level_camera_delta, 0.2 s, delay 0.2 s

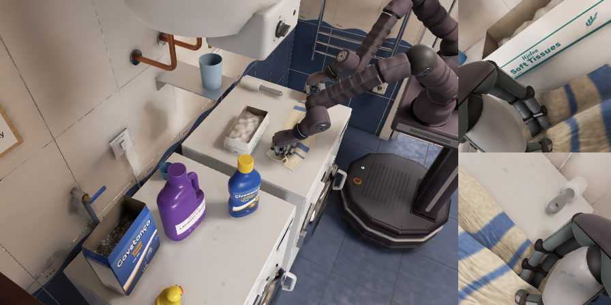R 399 1033 1322, 0 100 0, -97 0 24, 3, tips 16 21 139, 23 39 139, 5 40 139, -9 36 58, -23 35 52. L 214 1033 962, 0 100 -1, 96 0 -27, 2, tips 14 -22 139, 23 -40 139, 6 -38 138, -9 -36 57, -23 -35 52. Camera 1899, 0 73 68, 100 0 0

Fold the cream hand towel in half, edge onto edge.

R512482497496504490497t502525494i496491495m500490494r500500500l500500500 L511483496496503489498t503475493i496509495m499508495r500500500l500500500
